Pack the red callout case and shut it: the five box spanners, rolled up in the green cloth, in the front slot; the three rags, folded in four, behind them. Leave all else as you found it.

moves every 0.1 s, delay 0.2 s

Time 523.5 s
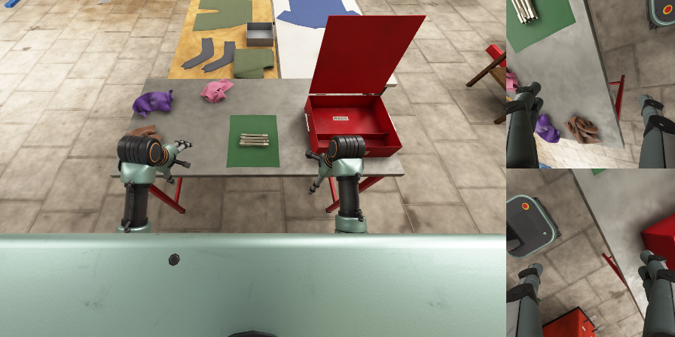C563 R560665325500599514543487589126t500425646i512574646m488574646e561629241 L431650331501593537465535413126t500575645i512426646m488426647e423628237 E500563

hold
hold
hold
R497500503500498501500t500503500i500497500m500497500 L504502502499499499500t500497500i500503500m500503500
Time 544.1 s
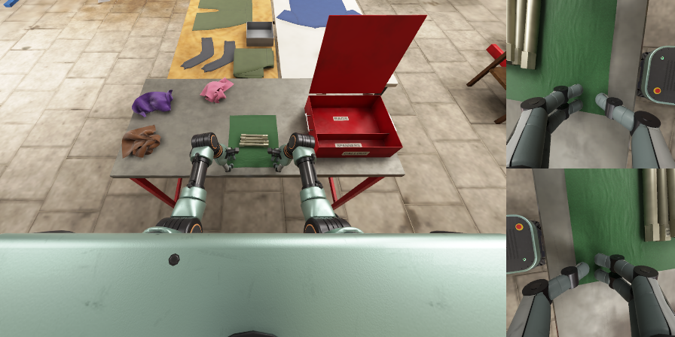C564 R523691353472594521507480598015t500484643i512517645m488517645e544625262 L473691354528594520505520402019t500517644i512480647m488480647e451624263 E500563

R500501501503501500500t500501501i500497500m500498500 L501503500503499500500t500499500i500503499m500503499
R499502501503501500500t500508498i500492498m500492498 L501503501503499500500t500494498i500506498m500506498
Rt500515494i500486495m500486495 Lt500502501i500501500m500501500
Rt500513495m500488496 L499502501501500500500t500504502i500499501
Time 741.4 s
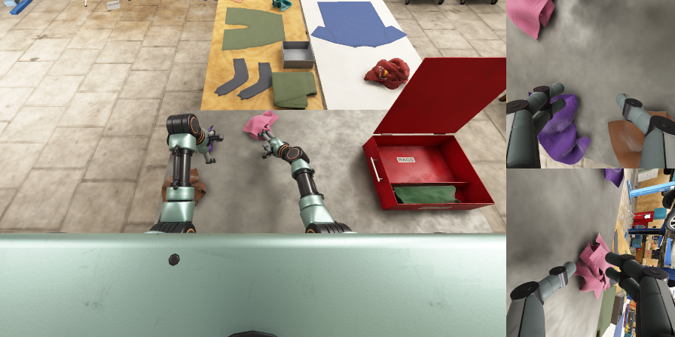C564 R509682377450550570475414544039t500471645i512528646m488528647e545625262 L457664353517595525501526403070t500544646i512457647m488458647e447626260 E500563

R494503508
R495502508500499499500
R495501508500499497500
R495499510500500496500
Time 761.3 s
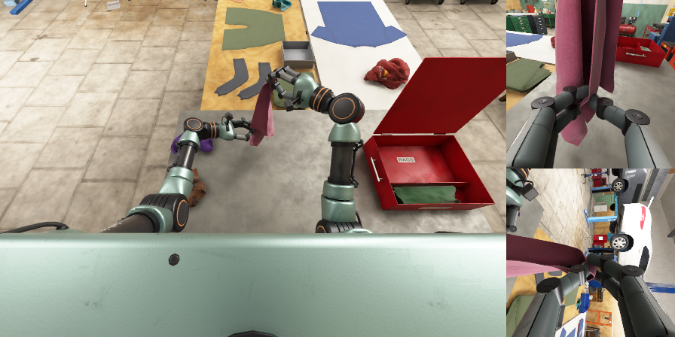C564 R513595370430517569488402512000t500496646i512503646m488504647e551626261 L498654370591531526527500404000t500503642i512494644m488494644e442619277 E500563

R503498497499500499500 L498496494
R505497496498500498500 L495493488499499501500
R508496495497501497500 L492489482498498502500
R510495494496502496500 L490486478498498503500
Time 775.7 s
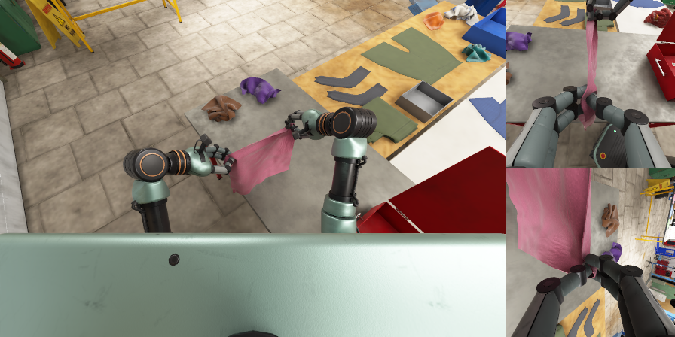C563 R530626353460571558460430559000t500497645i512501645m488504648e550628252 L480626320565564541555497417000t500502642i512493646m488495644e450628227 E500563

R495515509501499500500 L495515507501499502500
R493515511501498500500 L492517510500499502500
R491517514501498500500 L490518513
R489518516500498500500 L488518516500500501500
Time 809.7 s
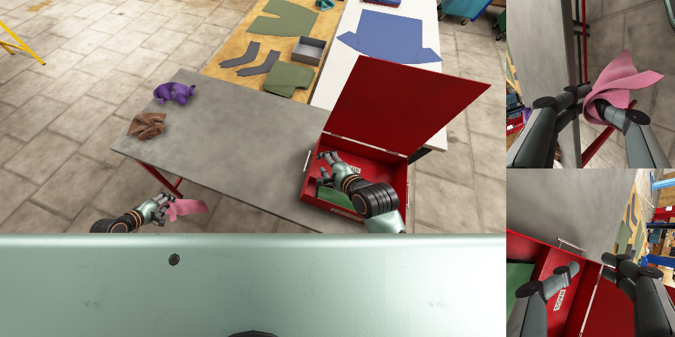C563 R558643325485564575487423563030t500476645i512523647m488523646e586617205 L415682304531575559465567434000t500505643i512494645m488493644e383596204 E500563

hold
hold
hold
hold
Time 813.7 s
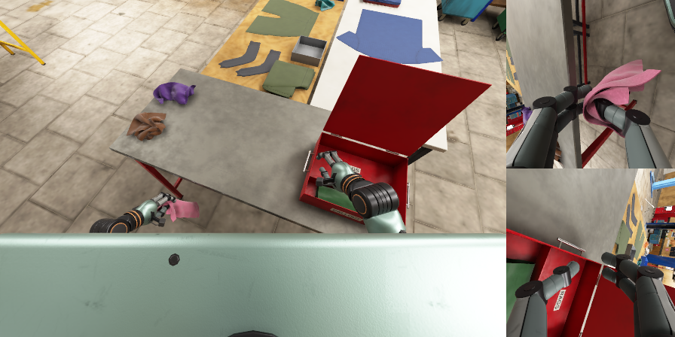C563 R558643325485564575487423563030t500476645i512523647m488523646e586617205 L415682304531575559465567434000t500505643i512494645m488493644e383596204 E500563

hold
hold
hold
hold
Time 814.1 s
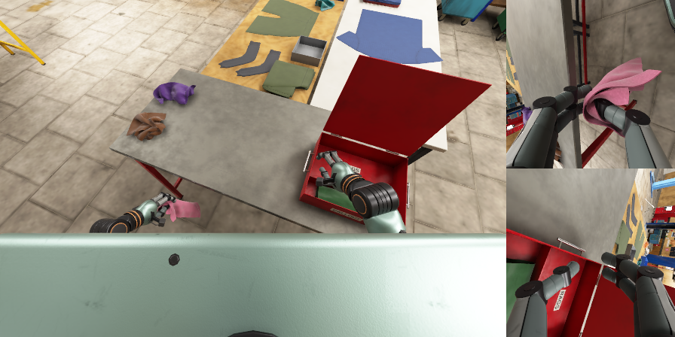C563 R558643325485564575487423563030t500476645i512523647m488523646e586617205 L415682304531575559465567434000t500505643i512494645m488493644e383596204 E500563

hold
hold
hold
hold
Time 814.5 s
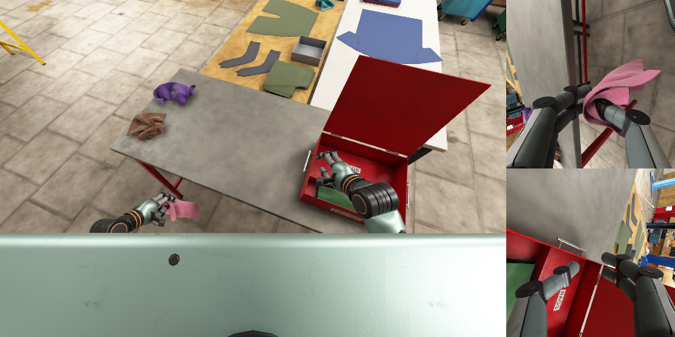C563 R558643325485564575487423563030t500476645i512523647m488523646e586617205 L415682304531575559465567434000t500505643i512494645m488493644e383596204 E500563

hold
hold
hold
hold
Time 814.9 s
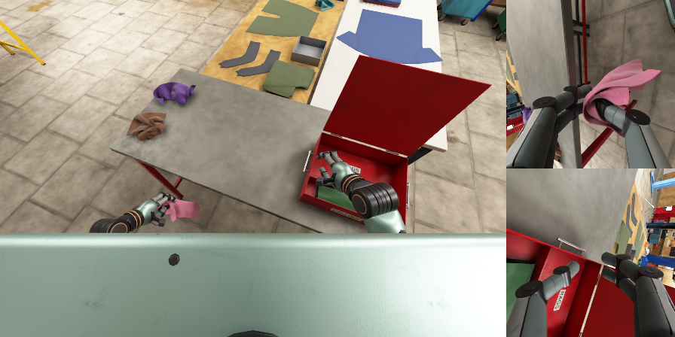C563 R558643325485564575487423563030t500476645i512523647m488523646e586617205 L415682304531575559465567434000t500505643i512494645m488493644e383596204 E500563

hold
hold
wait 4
L501492503501503500500
L502484507501506500500
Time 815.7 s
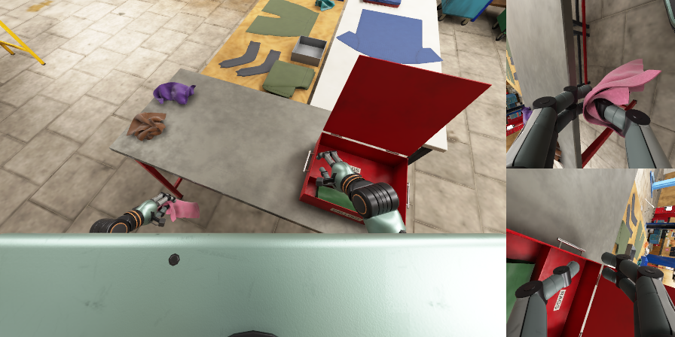C563 R558643325485564575487423563030t500476645i512523647m488523646e586617205 L415682304531575559465567434000t500505643i512494645m488493644e383596204 E500563

L504475512501510500500
L506469514502512499500
L510466514502513499500
L513467513501514498500
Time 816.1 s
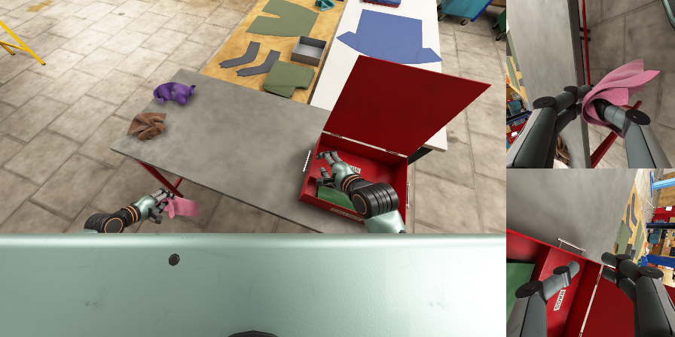C563 R558643325485564575487423563030t500476645i512523647m488523646e586617205 L417674308538573556458568440000t500505643i512494645m488493645e373588212 E500563

L515467512501513498500
L517467510501512498500
L518467508501512497500
L518467508501511497500
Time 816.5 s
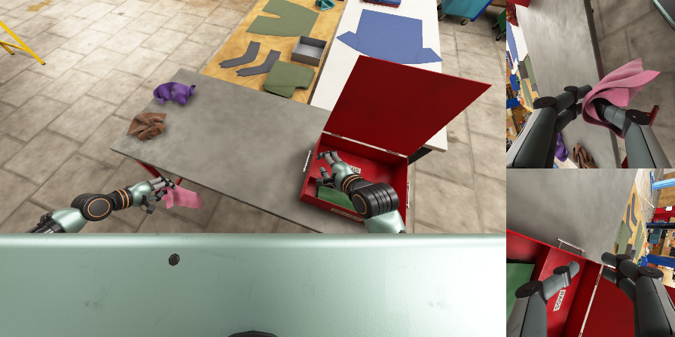C563 R558643325485564575487423563030t500476645i512523647m488523646e586617205 L422660313550572549449570450000t500505643i512494645m488493645e364576224 E500563

L518467509501510498500
L517468511502508498500
L512469516504506498500
L507469521505504499500
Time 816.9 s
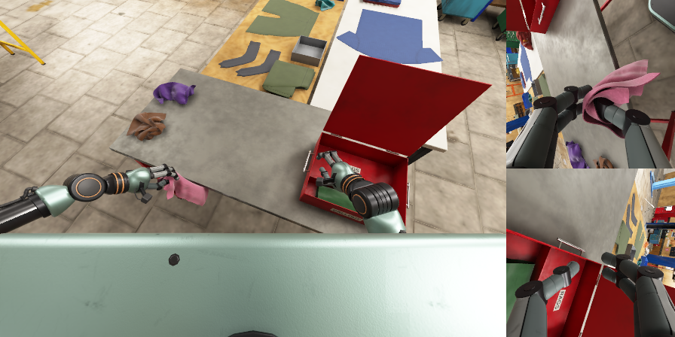C563 R558643325485564575487423563030t500476645i512523647m488523646e586617205 L430646317559569541444572459000t500505643i512495645m488493645e359563237 E500563

L503470522505504499500
L502470521504504499500
L502468521503504499500
L503468520501505499500
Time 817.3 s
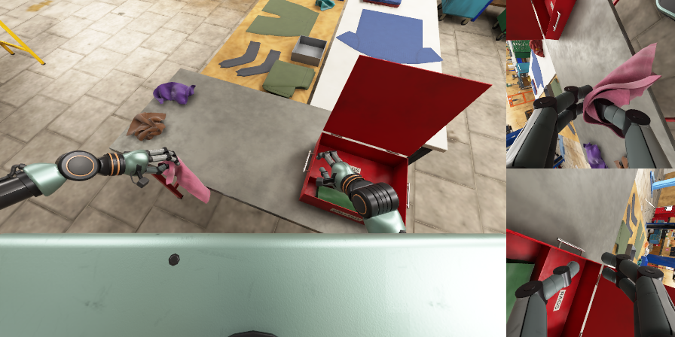C563 R558643325485564575487423563030t500476645i512523647m488523646e586617205 L433633326563566541443575468000t500505643i512495645m488493645e359565239 E500563

L505467519501505499500
L506467517501505499500
L508467516500505499500
L509468515499505498500
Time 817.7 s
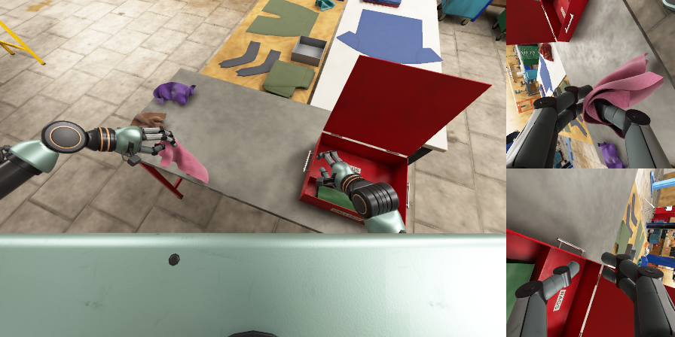C563 R558643325485564575487423563030t500476645i512523647m488523646e586617205 L434619335567564537442577473000t500505643i512495645m488493645e364580241 E500563

L511470514499505497500
L511475511499504498500
L510481507499503499500
L507486504499502499500
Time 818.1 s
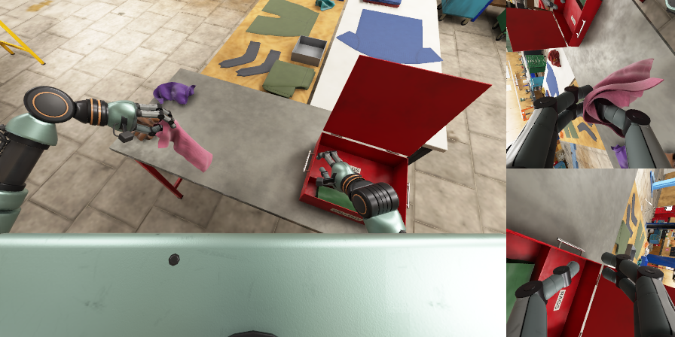C563 R558643325485564575487424563030t500476645i512523647m488523646e586617204 L438606341572562531442578477000t500505643i512495645m488493645e374595253 E500563

L504492501
hold
hold
hold
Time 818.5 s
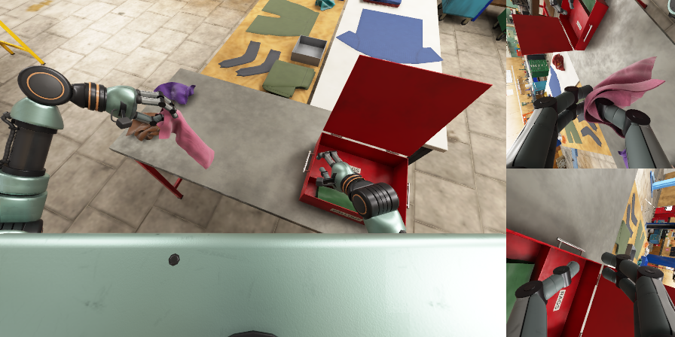C564 R558643325485564575487423563030t500476645i512523647m488523646e586617204 L440601343573562529443579477000t500505643i512495645m488493645e377598257 E500563

hold
hold
hold
B500498497
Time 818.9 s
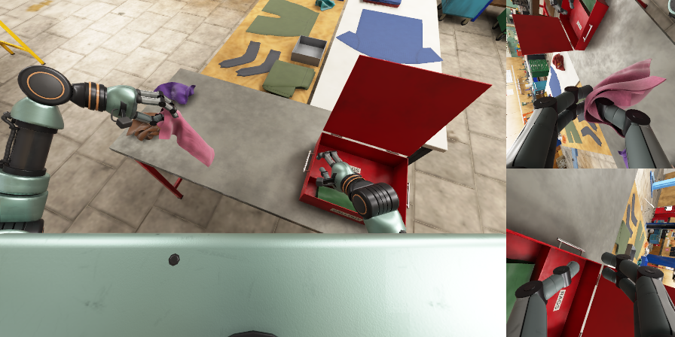C563 R558643325485564575487423563030t500476645i512523647m488523646e586617204 L440601343573562529443579477000t500505643i512495645m488493645e377598257 E500563

B502494490
B504488478
B505481466
B506475455
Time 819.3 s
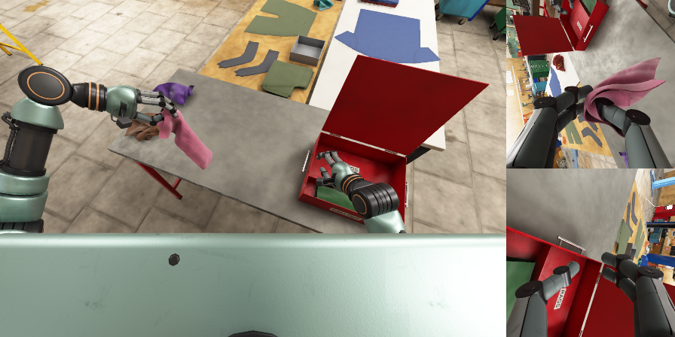C563 R558642325485564575487423563030t500476645i512523647m488523646e587617204 L441601344573562529443579477000t500505643i512495645m488493645e380598260 E500563

B507470447
B508465439
B509461432
B509459427
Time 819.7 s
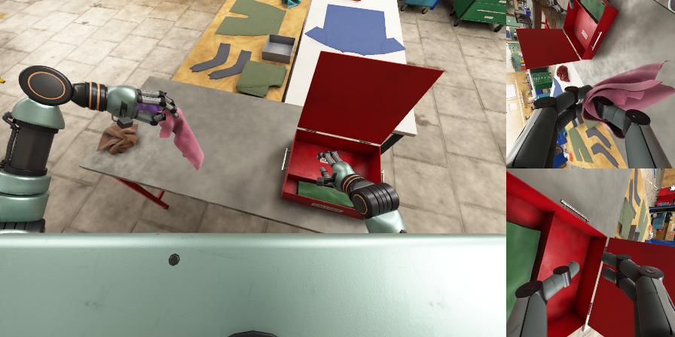C564 R558643325485564575487424563030t500476645i512523647m488523646e588616202 L441601343573562529443579477000t500505643i512495645m488493645e381598261 E500563

B509457424
B509457422
B509457423
B509458425
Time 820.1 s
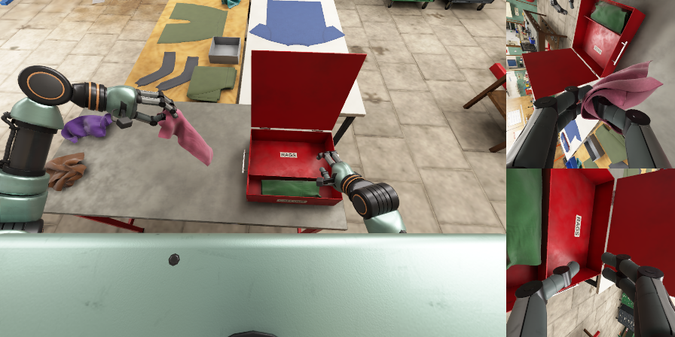C564 R558643324485564575487424563030t500476645i512523647m488523646e588617202 L441601343573562529443579477000t500505643i512496644m488493645e381598261 E500563

B509460429
B508464436
B508467441
B507473451
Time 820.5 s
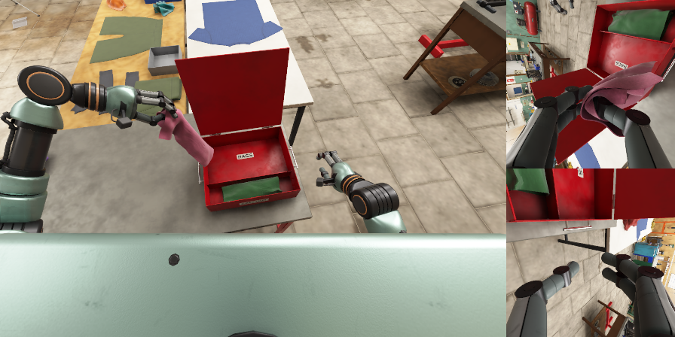C564 R557643324485564575487423563030t500476645i512523647m488523646e587616202 L440601343573562529442578477000t500505643i512496644m488493645e379598260 E500563

Lm500515493 B505479462
B504485472
B502491484
hold
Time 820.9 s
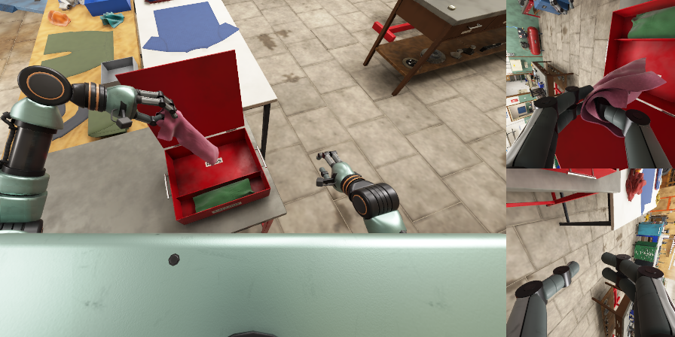C564 R557643324484564575487423563030t500476645i512523647m488523646e585616203 L440601343573562529442578477000t500505643i512496644m488493645e377598258 E500563

hold
hold
hold
hold
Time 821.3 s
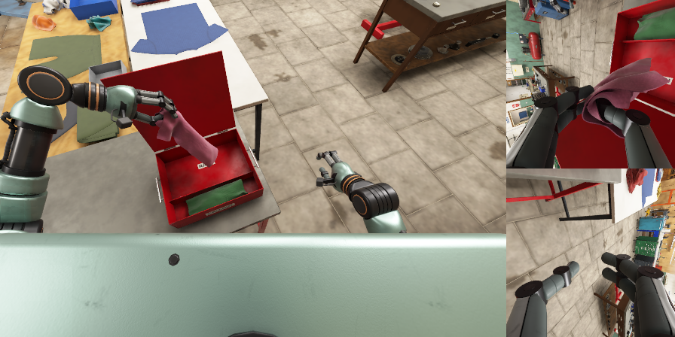C563 R558643325485564575487423563030t500476645i512523647m488523646e586617204 L440601343573562529443579477000t500505643i512496644m488493645e377598257 E500563

hold
hold
L501499498
hold
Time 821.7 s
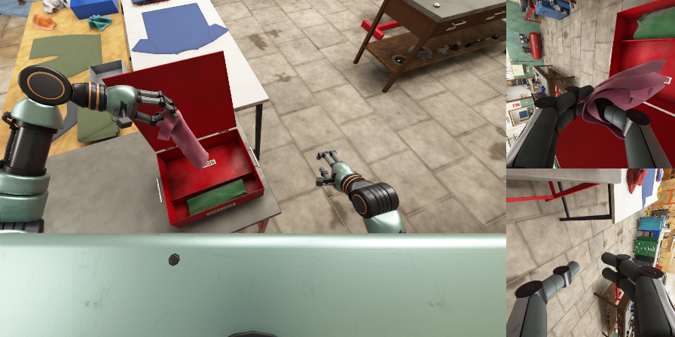C564 R558643325485564575487424563030t500476645i512523647m488523646e585617204 L440601343573562529443579477000t500505643i512496644m488493645e377598257 E500563

hold
hold
hold
hold
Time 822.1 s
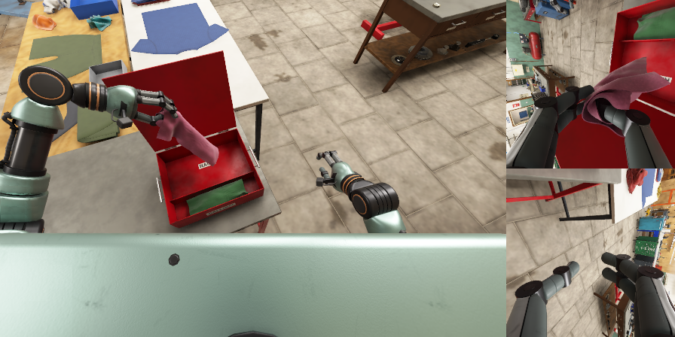C563 R558643325485564575487423563030t500476645i512523647m488523646e586617204 L441601343573562529443579477000t500505643i512496644m488493645e377598257 E500563

hold
hold
hold
hold
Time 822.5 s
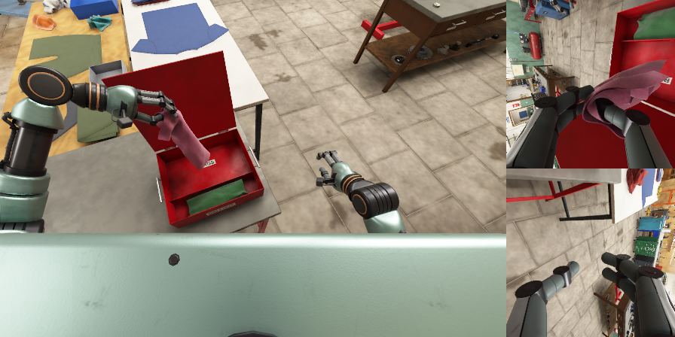C563 R558643325485564575487423563030t500476645i512523647m488523646e586617204 L441601343573562529443579477000t500505643i512496644m488493645e377598257 E500563

hold
hold
hold
hold
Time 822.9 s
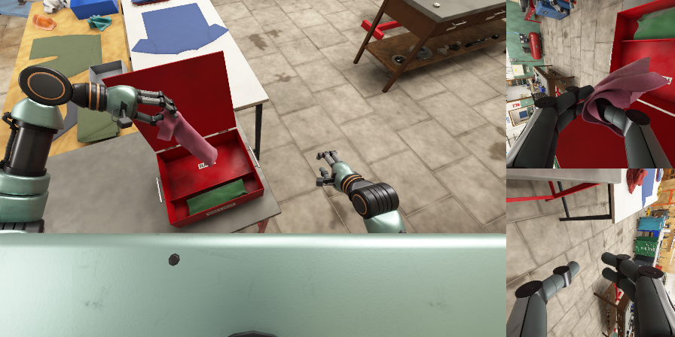C563 R558643325485564575487423563030t500476645i512523647m488523646e586617204 L441601343573562529443579477000t500505643i512496644m488493645e377598257 E500563

hold
hold
hold
hold
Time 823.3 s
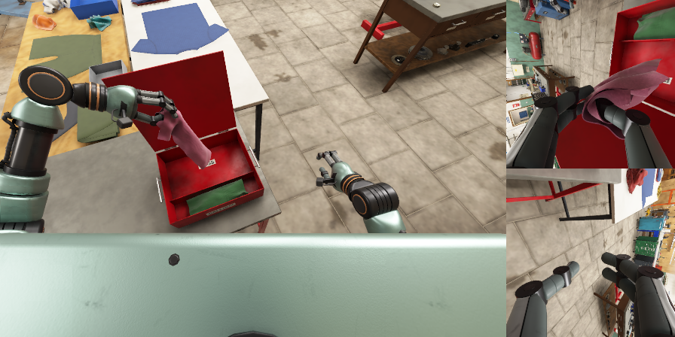C563 R558643325485564575487423563030t500476645i512523647m488523646e586617204 L441601343573562529443579477000t500505643i512496644m488493645e377598257 E500563

hold
hold
hold
hold
